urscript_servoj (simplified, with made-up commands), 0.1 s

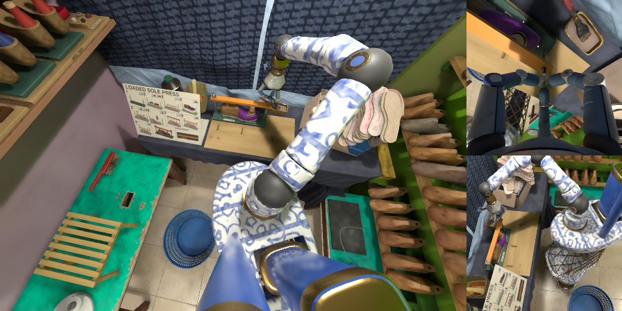R joints 61 51 59 92 132 -65 -59, 524 -200 959, 0 0 -100, -36 -93 0, 18, tips 0 -17 132, 15 8 132, -14 8 132. Torso joints 570. Base. Head -15 66. Camera -2 135 1571, 39 -10 -91, -26 -97 0
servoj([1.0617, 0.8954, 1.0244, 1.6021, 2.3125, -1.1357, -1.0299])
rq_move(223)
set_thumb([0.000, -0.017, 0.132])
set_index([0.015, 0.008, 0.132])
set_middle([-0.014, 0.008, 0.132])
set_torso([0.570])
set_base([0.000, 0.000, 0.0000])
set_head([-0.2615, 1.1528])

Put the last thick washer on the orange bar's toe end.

servoj([1.0590, 0.9051, 1.0129, 1.6190, 2.2954, -1.1049, -1.0155])
rq_move(250)
set_thumb([0.000, -0.014, 0.130])
set_index([0.013, 0.005, 0.130])
set_middle([-0.012, 0.006, 0.129])
set_head([-0.2615, 1.1513])
